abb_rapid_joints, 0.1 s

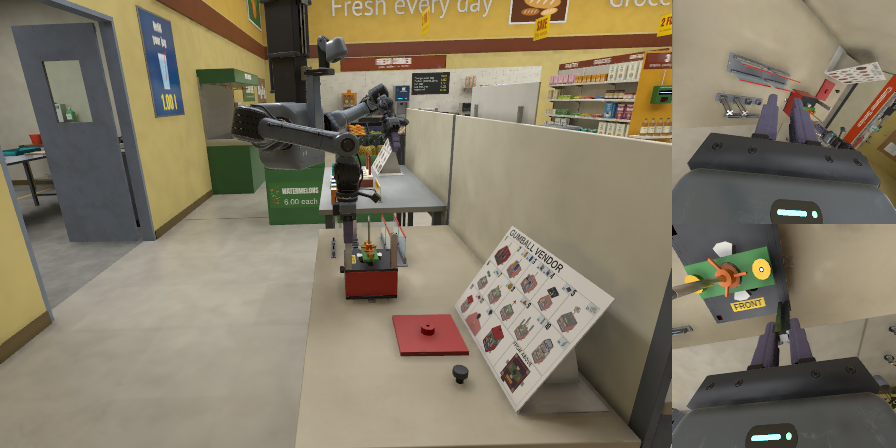R joints 120 66 -130 102 -75 9 -82, 445 -443 214, 0 0 -100, 43 -90 0, 19. L joints 127 71 -98 138 -65 15 27, 405 192 416, 37 -43 -82, 53 -63 57, 20. Torso joints 423. Base. Camera 894 -1457 631, -41 85 -32, 90 43 -3
T_ROB_R: MoveAbsJ [119.9,66.4,-130.4,102.4,-75.3,8.6,-82.5], vmax, fine, tool0;
T_ROB_R: g_MoveTo 19.5;
T_ROB_L: MoveAbsJ [127.0,71.0,-98.2,137.9,-65.3,15.3,27.1], vmax, fine, tool0;
T_ROB_L: g_MoveTo 20.4;
Set_torso [423.1];
Set_base [0.0,0.0,0.0];

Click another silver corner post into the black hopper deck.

T_ROB_R: MoveAbsJ [119.8,66.4,-130.3,102.4,-75.2,8.5,-82.4], vmax, fine, tool0;
T_ROB_R: g_MoveTo 31.5;
T_ROB_L: MoveAbsJ [127.0,71.0,-98.3,137.9,-65.2,15.2,27.1], vmax, fine, tool0;
Set_base [-0.2,0.1,0.0];
